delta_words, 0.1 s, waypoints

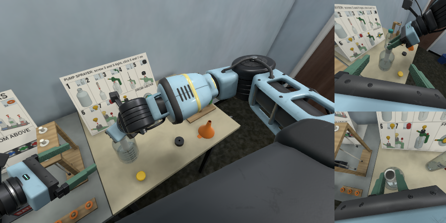R -174 430 305, -49 80 36, 59 0 81, 28. L -251 385 178, 49 41 77, 85 -1 -53, 110. Base. Head -24 47. Camera 1385, 0 74 68, 100 0 0

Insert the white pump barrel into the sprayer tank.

R away 1 tipaway 0 close 4 L right 0 B500501500 E504500
